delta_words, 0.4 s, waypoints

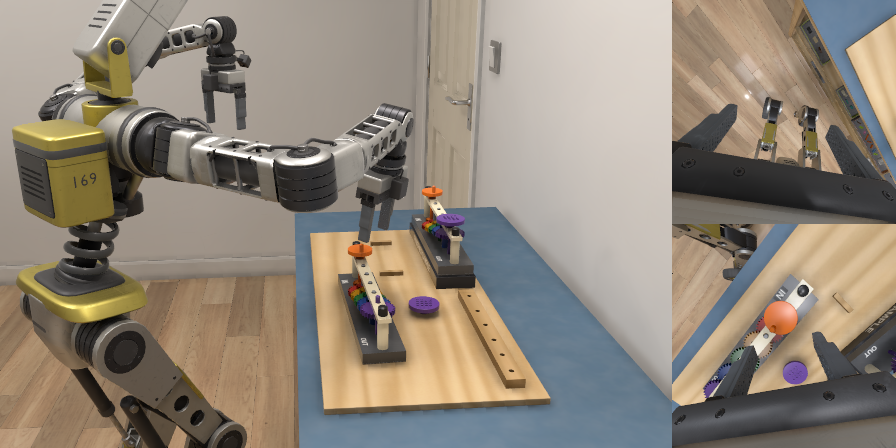R 66 451 1262, -15 98 9, 51 0 86, 68. L -267 320 1671, 0 100 0, 70 0 -71, 110. Base. Camera 610, 0 33 94, 100 1 0

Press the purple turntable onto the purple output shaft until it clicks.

R right 63 down 38 near 39 cw 15 L right 0 B500500500
